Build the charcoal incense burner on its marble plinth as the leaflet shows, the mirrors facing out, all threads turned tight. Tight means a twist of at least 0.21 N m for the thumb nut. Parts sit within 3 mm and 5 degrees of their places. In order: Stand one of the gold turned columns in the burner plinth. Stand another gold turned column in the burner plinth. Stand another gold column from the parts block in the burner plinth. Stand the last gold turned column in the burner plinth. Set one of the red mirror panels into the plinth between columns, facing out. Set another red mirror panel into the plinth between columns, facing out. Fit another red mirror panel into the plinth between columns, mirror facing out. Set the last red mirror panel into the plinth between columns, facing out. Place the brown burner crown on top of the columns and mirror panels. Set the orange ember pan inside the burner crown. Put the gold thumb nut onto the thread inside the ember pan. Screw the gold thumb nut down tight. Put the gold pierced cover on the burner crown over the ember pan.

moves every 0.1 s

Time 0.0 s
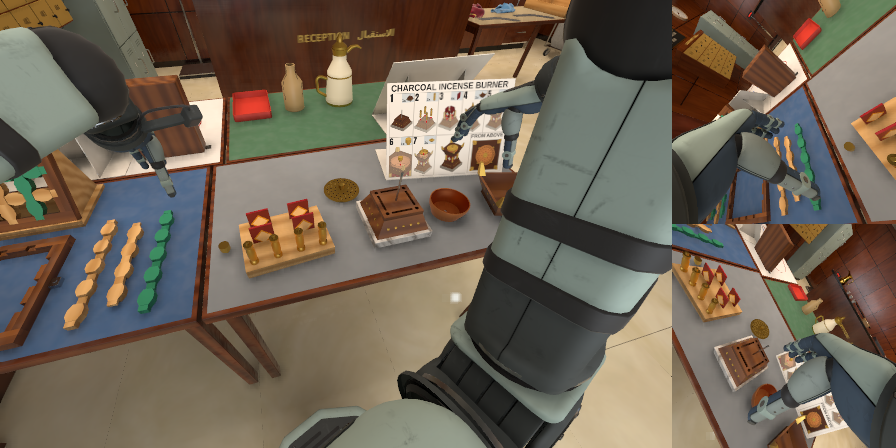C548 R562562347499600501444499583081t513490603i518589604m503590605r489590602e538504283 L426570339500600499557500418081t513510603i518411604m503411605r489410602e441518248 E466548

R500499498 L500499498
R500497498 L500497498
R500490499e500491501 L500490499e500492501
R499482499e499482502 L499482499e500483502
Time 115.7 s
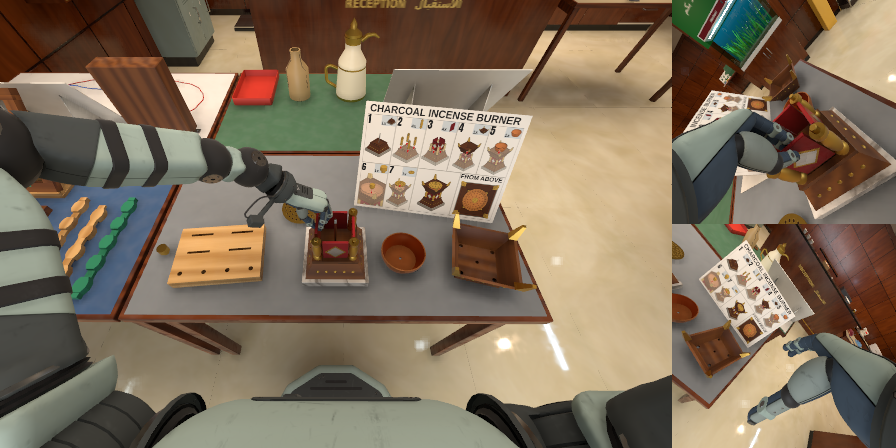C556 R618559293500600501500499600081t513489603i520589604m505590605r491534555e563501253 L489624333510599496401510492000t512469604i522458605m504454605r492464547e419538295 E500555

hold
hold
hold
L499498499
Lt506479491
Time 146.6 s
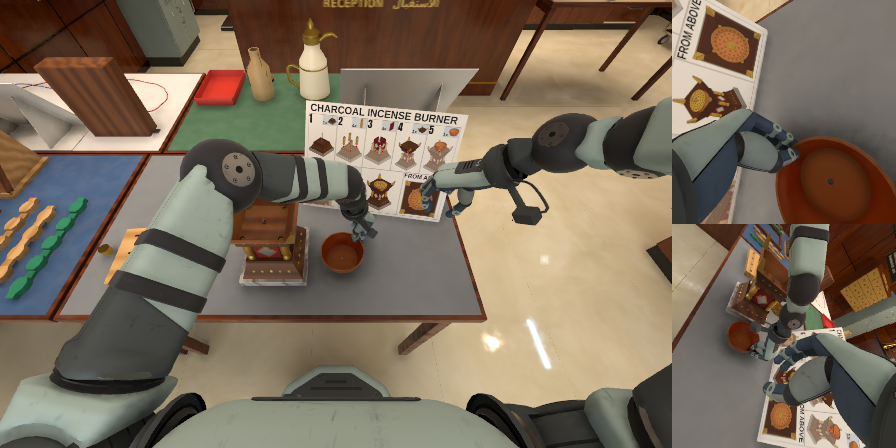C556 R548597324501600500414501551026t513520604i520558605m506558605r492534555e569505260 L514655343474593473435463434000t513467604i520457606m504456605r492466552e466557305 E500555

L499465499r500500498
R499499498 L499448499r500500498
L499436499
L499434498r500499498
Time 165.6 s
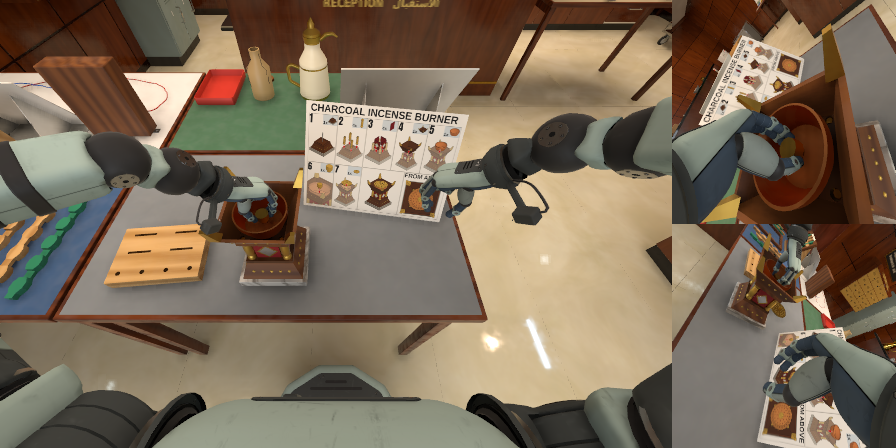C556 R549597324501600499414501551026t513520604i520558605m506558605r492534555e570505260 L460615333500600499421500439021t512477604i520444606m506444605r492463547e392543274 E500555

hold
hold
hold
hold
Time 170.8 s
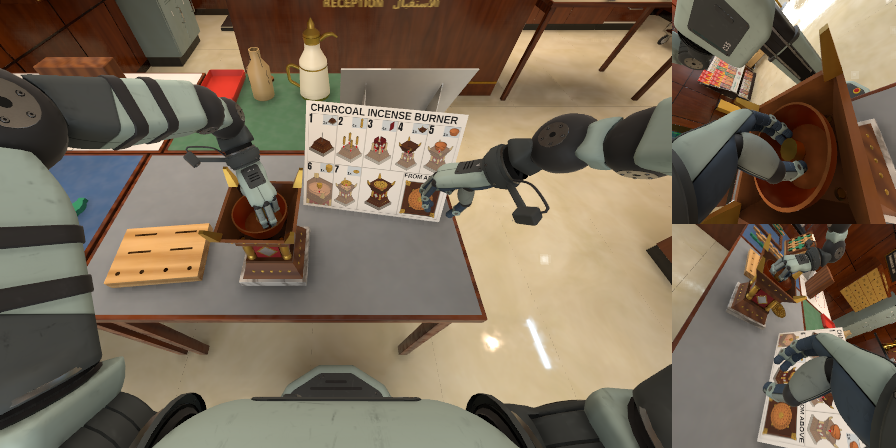C556 R549597324501600500414501551026t513520604i520558605m506558605r492534555e569505260 L460615333499600500435499576035t513484605i520437605m506437605r492466555e430532295 E500555

L499499499500442499500
L500498499500441499500
L500499499500440499500
L500499500501440499500
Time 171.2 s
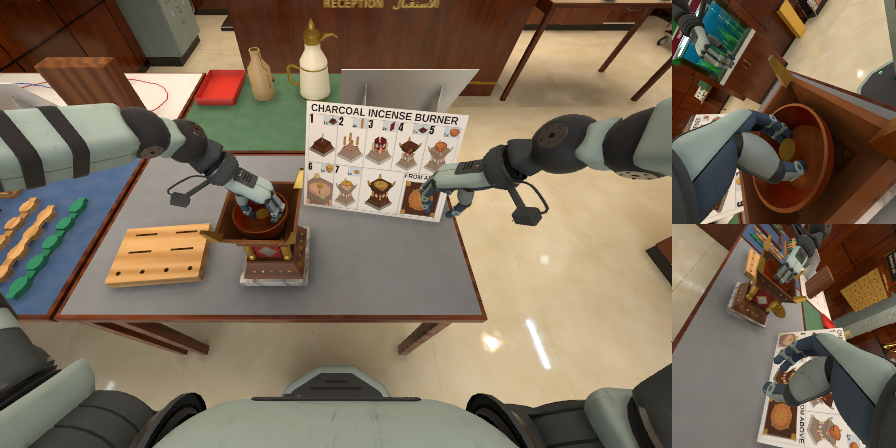C556 R549597324501600500414501551026t513520604i520558605m506558605r492534555e570505261 L460616333500600500400500499035t513484605i520437605m506437605r492466555e404536283 E500555

L500499500501440500500
L500499500500440500500
L500500500500440499500
L500500500501443499500t500496500i500504500m500503500e511487501
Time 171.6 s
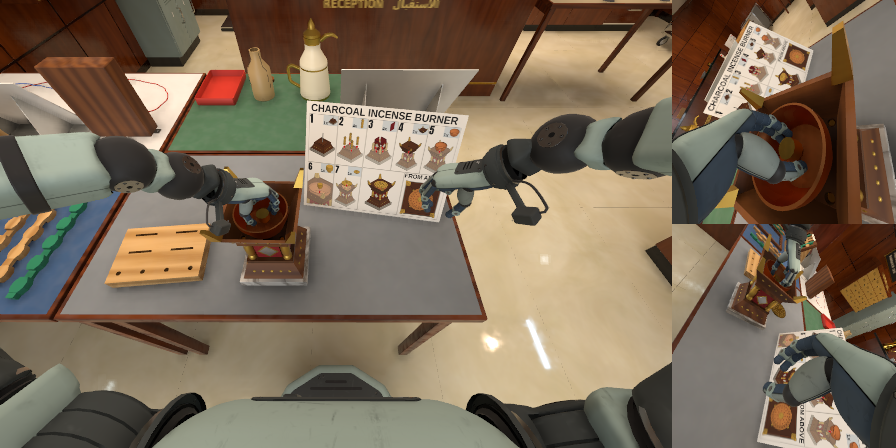C556 R549597324501600500414501551026t513520604i520558605m506558605r492534555e570505261 L460616333500600499428499430035t513484605i520437605m506437605r492466555e396536275 E500555

L501499500501447500500t500495500i500505500m500505500
L501498500501452500500t500495500i500505500
L501498500501459500500t500495500i500506500m500505500
L501499500501468500500t500496500i500506500m500505500
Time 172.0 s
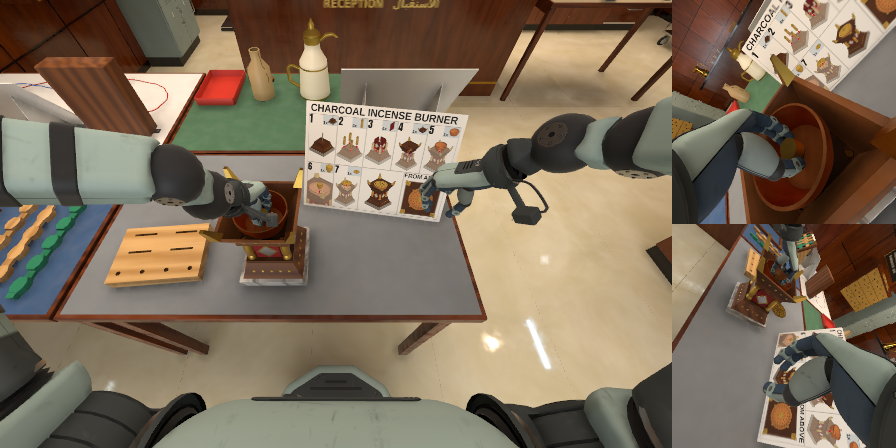C556 R549597324501600500414501551026t513520604i520558605m506558605r492534555e569505261 L460615334500600500496500400024t512480605i520443606m506443605r492466555e411526280 E500555

L501500500501482500500t500501500i500503500m500505500
L500500499t501497500m500501500
Lt502489497i499504498m500503498r500500499
Lt503480494i499508497m499506497r500500498
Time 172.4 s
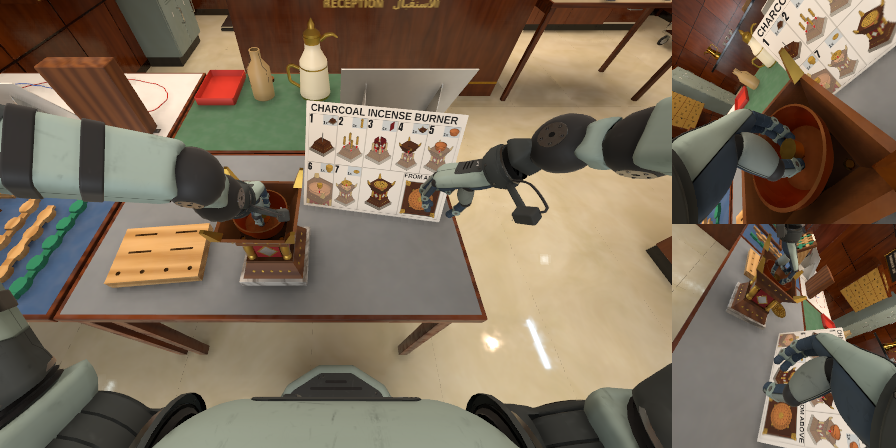C556 R549597324501600500414501551026t513520604i520558605m506558605r492534555e570505261 L460615334500600500506500400022t512479605i520444605m506444605r492466555e418523282 E500555

L500500499500504500500t503478493i498510497m499508497e491506500
L499499500499516500500r500500498
L498499500499530500500i498511497m500508497r500500498e460516486
L499500500500542500500r500500498e464511480
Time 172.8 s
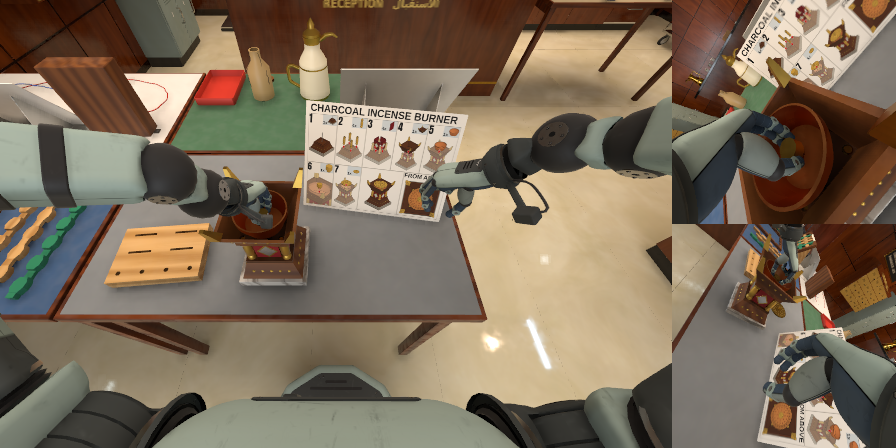C556 R549597324501600500414501551026t513520604i520558605m506558605r492534555e569505261 L460616334500600499476499403021t513478604i520444605m505445605r492466552e408527279 E500555

L500500499500550500500r500500498
L501499499500556500500
L501500499500559500500t500480494r500500498
L502499499500561500500
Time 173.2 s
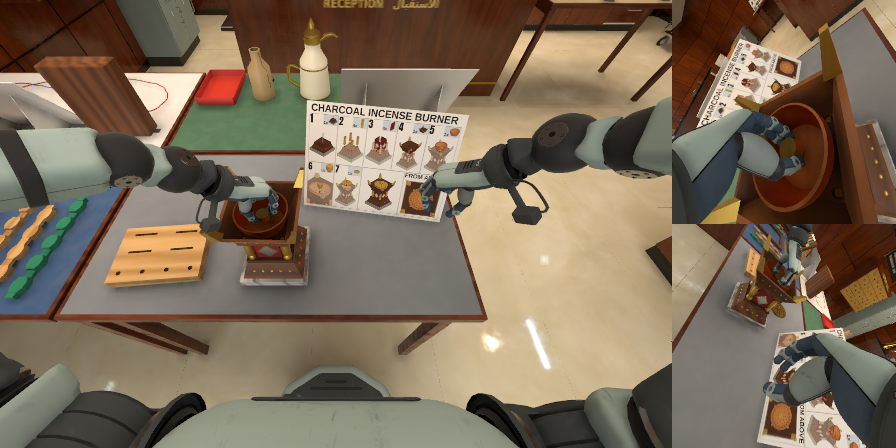C556 R549596324501600500414501551026t513520604i520558605m506558605r492534555e570505261 L461616334500600499413500451020t513478604i520444605m505445605r492466550e399534275 E500555

L502499498500561500500
L503499498500561500500r500499498
L502500498500560501500
L502500497500560501500
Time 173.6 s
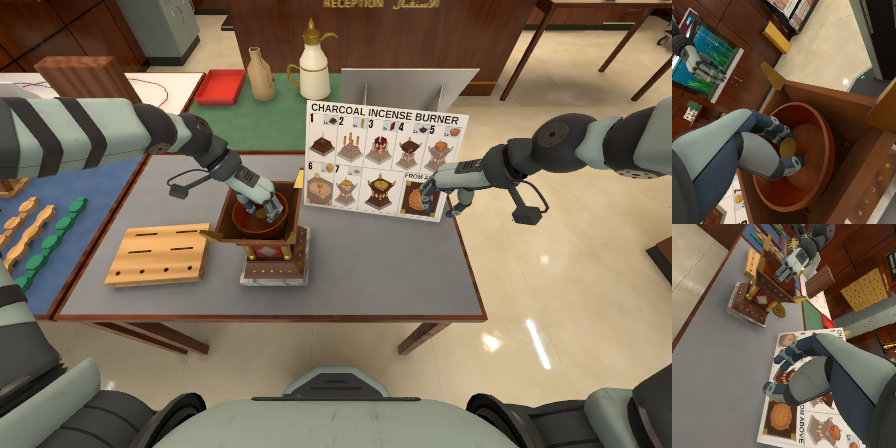C556 R549596324501600500414501551026t513520604i520558605m506558605r492534555e570505261 L460615334500600500407500537021t513478604i520445605m505445605r492465548e411533286 E500555

L502499497500560500500
L502499497500558500500r500499499
L501499497500555501500t500485496i499507498m500505498
L501499497500546501500t500496499i500502499m500501499r499500500
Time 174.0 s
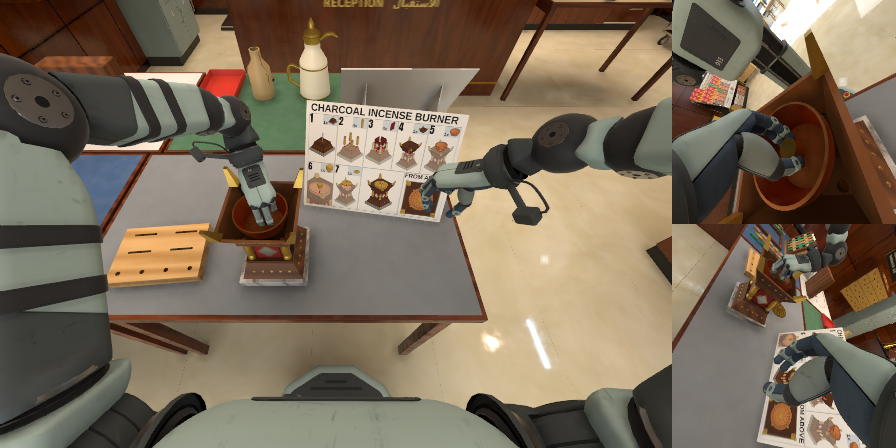C556 R549596324501600500414501551026t513520604i520558605m506558605r492534555e569505260 L460615333500600500464500593021t513479605i520445605m505445605r492464547e435531295 E500555

L501499497500532501500t500501500i500499500m500499500r500501501
L501499497500504501500
L500500498500478500500t499500500i500499500m500498500
L499500499500458500500t499500500i500499500
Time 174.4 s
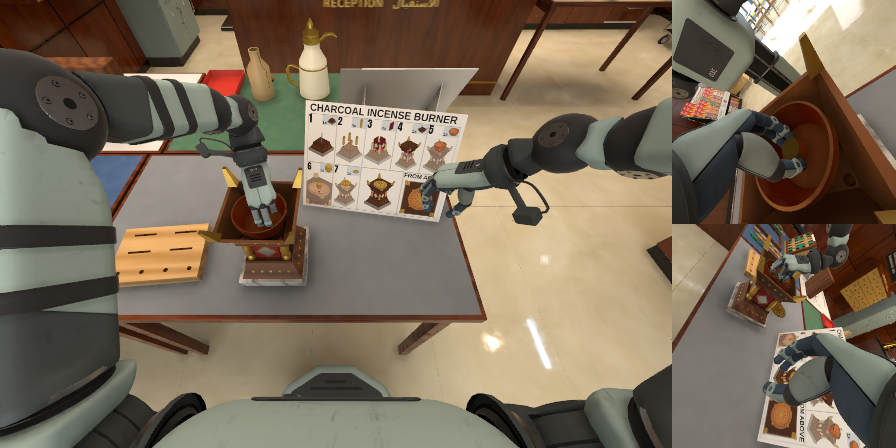C556 R548597324501600500414501551026t513520604i520558605m506558605r492534555e569505260 L460615333500600500459500591025t512482605i521443605m505444604r492466548e439531296 E500555

L498500499500448500500t500502499i500496500m500496500
L499500499500443500500t501504499i500494500m500494500r500500502
L499499499501440500500m500494501r500501505
L499498499501440500500t500502500
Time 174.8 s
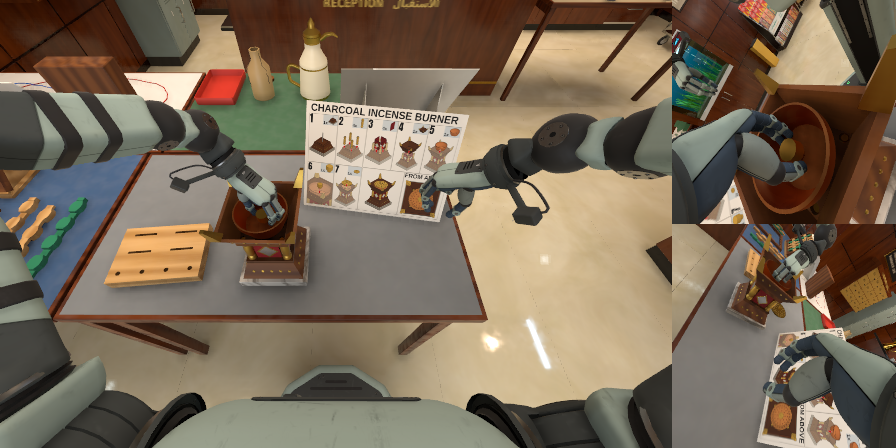C556 R549596324501600500414501551026t513520604i520558605m506558605r492534555e570505260 L461616333499600500405499530035t513485604i521438605m505438605r492466551e415532288 E500555

L499499499500440499500i499499500r500500505
L500499500500440499500i499499500
L499499501501440500500t500499500
L499499500501440500500r500500501
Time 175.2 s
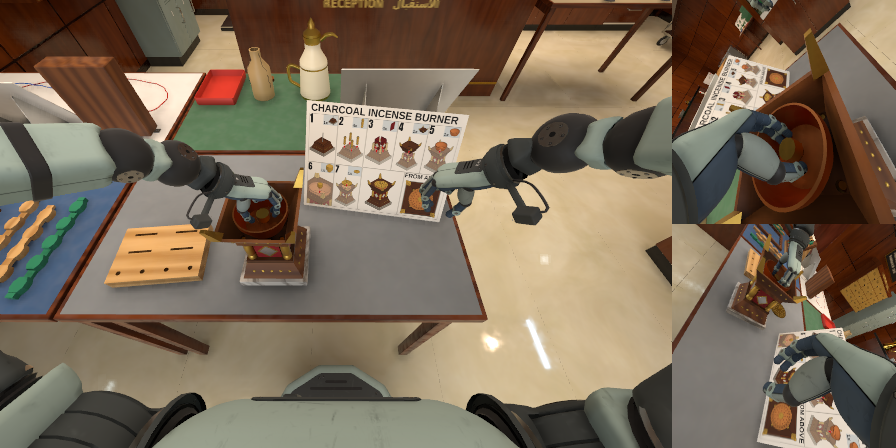C556 R549596324501600500414501551026t513520604i520558605m506558605r492534555e570505261 L460616333499600499416499445035t513485604i520437605m505437605r492466555e401532276 E500555

L499499500501441499500t500498500i500502500m500502500
L499499500501446500500t500495500i500505500m500505500
L500499500501450500500e535480513
L501499500501456500500t500496500i500505500m500505500
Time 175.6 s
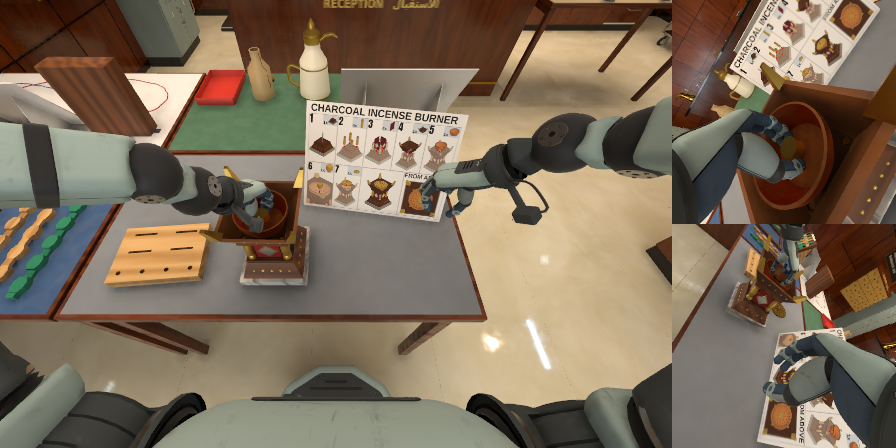C556 R549596324501600500414501551026t513520604i520558605m506558605r492534555e570505261 L460616334500600500478500402027t513481604i520441605m505441605r492466555e409524276 E500555

L500499499501463499500t500496500i500505500m500505500
L500499499501477499500i500505500m500505500
L500499499500490500500t500501500i501500500m500505500
Lt501499500i500501500m500501500
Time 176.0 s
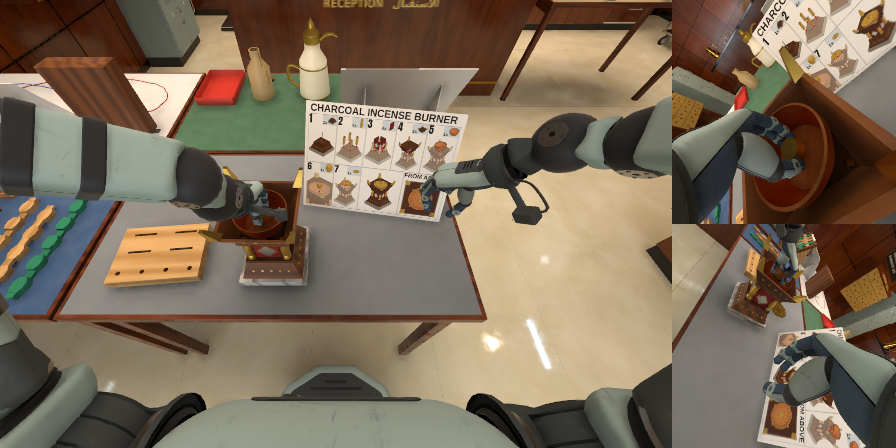C556 R548596324501600500414501551026t513520604i520558605m506558605r492534555e569505261 L459615334500600500506500400023t512481605i520444606m505445606r492466555e421519280 E500555

Lt502492499i499504499m500503499
L500500499500501500500t502484496i499508498m500506497r500500498
L500500499500511500500
L501500499500525500500t502484496i499509498m500507497r500500497
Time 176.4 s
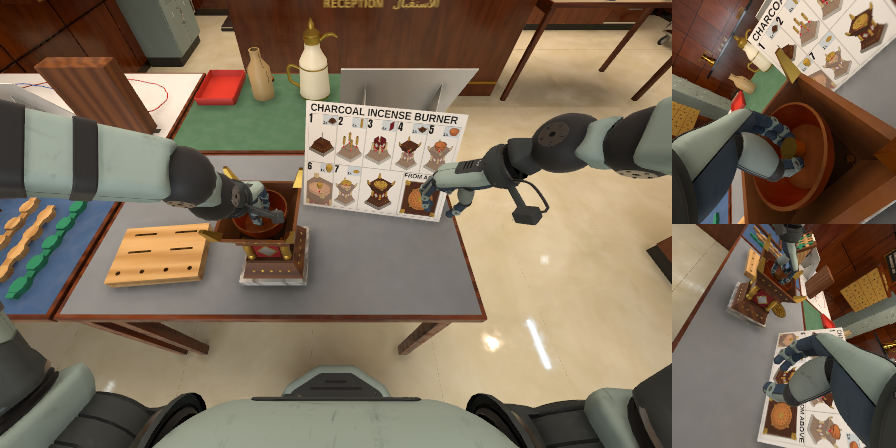C556 R548596324501600500414501551026t513520604i520558605m506558605r492534555e569505261 L459616334500600500495500400021t512479604i520444605m505446605r492466553e419520279 E500555

L501500499500538500500e458516487
L501500499499547500500m500507497r500500498
L502500499500554500500t502483495i498510497m500508497r500500498
L502500498500558500500t502482495i498511497r500500498
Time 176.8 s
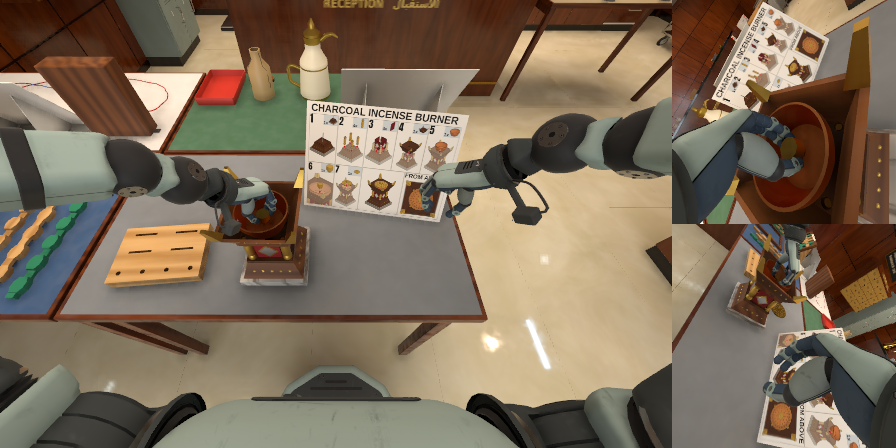C556 R549597324501600500414501551026t513520604i520558605m506558605r492534555e570505261 L460616334500600499432500427020t512478604i520444606m505447605r492466551e403528274 E500555

L503500497500560501500t503480494m500509497r500500498
L503500497500561501500i499512496r500500498
L503500497500561500500r500499498
L502500496500561500500m499509496
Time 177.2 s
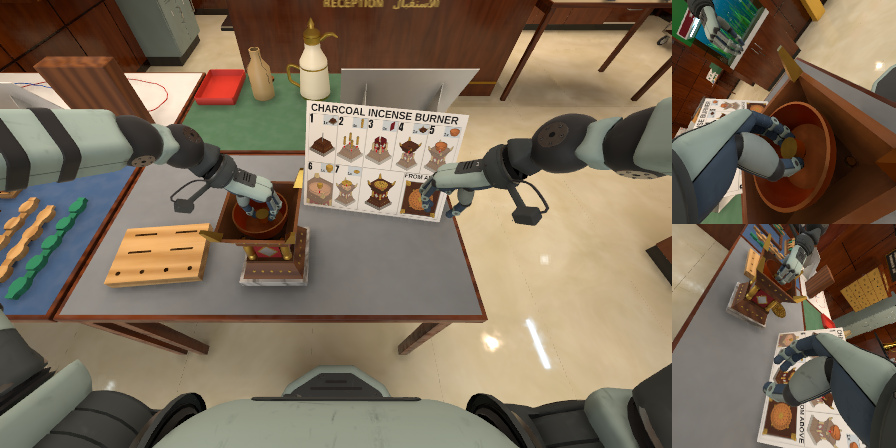C556 R549597324501600500414501551026t513520604i520558605m506558605r492534555e570505260 L461616334500600500400500507020t512479604i520445605m505447605r492466549e406532281 E500555

L502500496500561501500
L501500496499560501500
L501499496499559501500i498510497r500499499
L500499496500556501500t502481494i498509497m500507497
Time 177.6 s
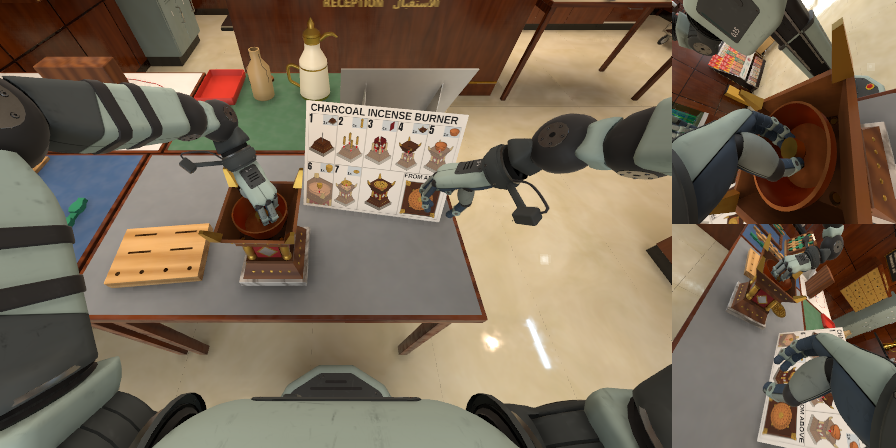C556 R549597324501600500414501551026t513520604i520558605m506558605r492534555e569505260 L460615333500600500441500581020t512479605i520445605m504448605r492465548e427531293 E500555

L500499497500549501500t501491498i499504499m500503499
L499499497499540501500t499500500i501500500m500499500r500501501
L499499497500516500500t500501500i501500500r500501501
L499500498500487500500i500499500m500499500
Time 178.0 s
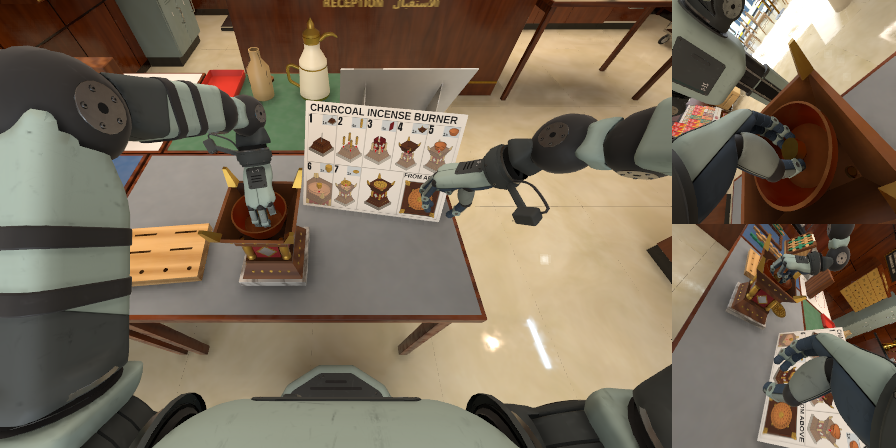C556 R548597324501600500414501551026t513520604i520558605m506558605r492534555e569505260 L460615333500600500477500597023t512482605i521444605m504447605r492465548e444531296 E500555

L499500499500464500500t500500499i500499500m500499500
L499500499500451500500t500500499i500498500m500497500
L499499499501444499500t501504500i500494500m500493500r500500501
L499499499501441499500t501505500i500493500m500491500r500501504e438504476
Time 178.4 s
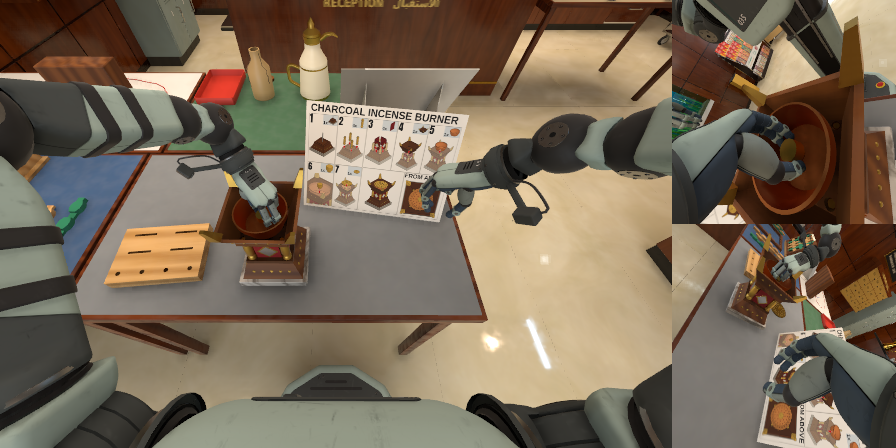C556 R549597324501600500414501551026t513520604i520558605m506558605r492534555e570505260 L461616333500600500425500567027t511483604i521442605m504444605r492465548e425531292 E500555

L499499500500440500500t501504500m501493500r500501505
L499499500500440500500t501500500r500501505
L499499500501440499500r500500504
L500498500501440499500
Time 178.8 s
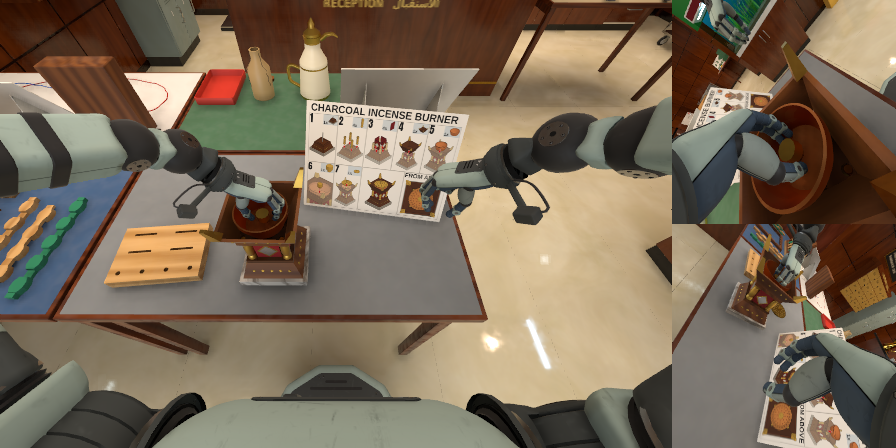C556 R549596324501600500414501551026t513520604i520558605m506558605r492534555e570505261 L460616333500600500403500474036t513485604i520437605m505437605r492466555e404532279 E500555

L499499500500440500500t500499500
L499499500500440500500t500499500i499501500e501489491
L499499500501443500500t500496500i499505500m500504500
L500499500501448500500t500495500i500506500e530480509
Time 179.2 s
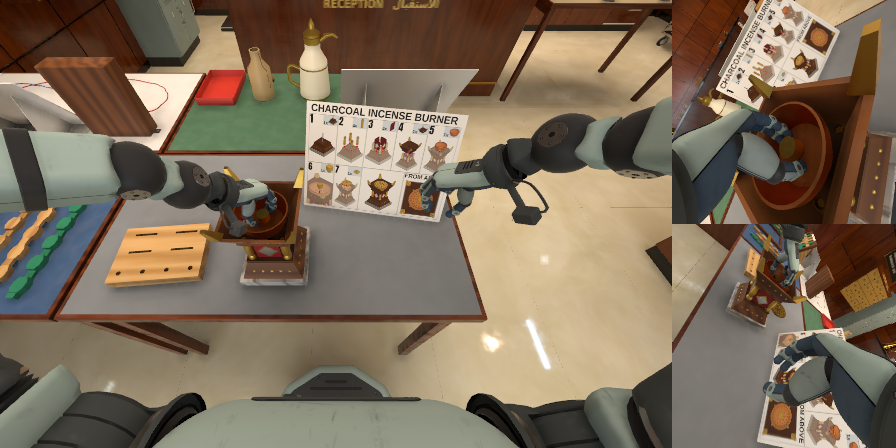C556 R549597324501600500414501551026t513520604i520558605m506558605r492534555e570505261 L460616333500600499456499410032t513483604i520439606m505439605r492466555e404527274 E500555

L500499500501454500500i500505500m500504500
L500499500501460500500t500496500i500506500m500504500
L500498500501471499500t500496500i500504500m500504500
L500499499501485499500t500501500i500500499m500504500
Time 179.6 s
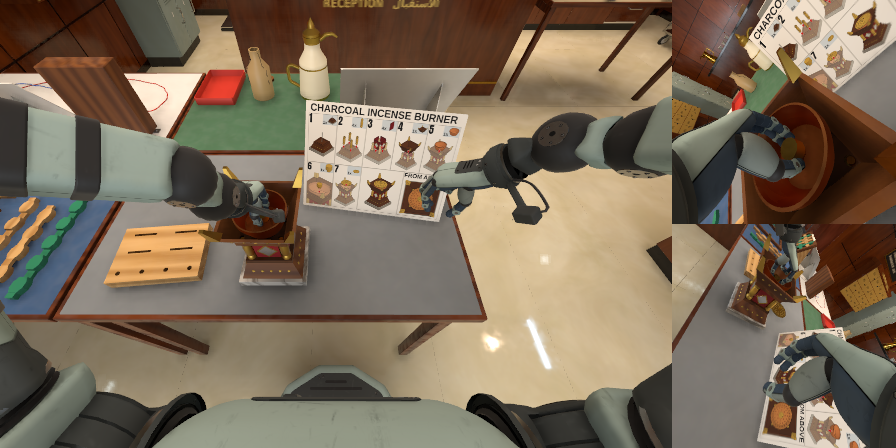C556 R548596324501600500414501551026t513520604i520558605m506558605r492534555e569505261 L459615334500600500505500400024t512480605i520444606m505444605r492466555e420519279 E500555

Li500499499m500504500
Lm500505500
Lm500505500
L501500499500506500500t500495499i500501500m500501499
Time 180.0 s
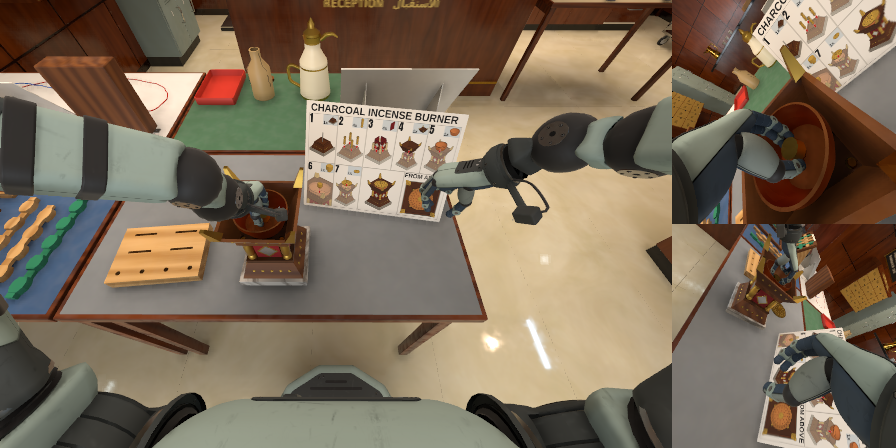C556 R549596324501600500414501551026t513520604i520558605m506558605r492534555e570505261 L459615334500600500505500400024t513482604i520443605m505447606r492466555e422519279 E500555

L501500499499519501500t501490498i499503499m500502498r500500498e472512496
L501500498499533501500t501489498m500502498e461515490
L501499499500544500500i499504499m500504498r500500497e459517486
L502499499500552500500t501489498i499505499m500506498
